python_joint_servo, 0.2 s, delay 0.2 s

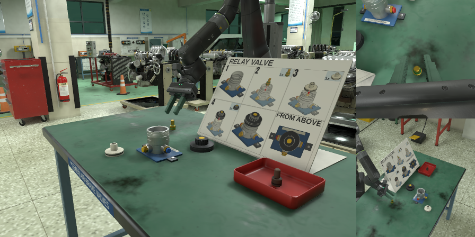R joints 54 25 106 74 26 83, 395 -337 875, 70 -24 -68, -33 -94 -1, 30. Torso joints 354. Camera 1350 -21 1111, -92 -28 -26, -29 96 -3
arm.servo_j([0.949, 0.428, 1.849, 1.290, 0.458, 1.446])
arm.gripper.move(0.030)
torso.move(0.354)

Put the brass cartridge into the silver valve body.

arm.servo_j([0.953, 0.444, 1.851, 1.322, 0.454, 1.407])
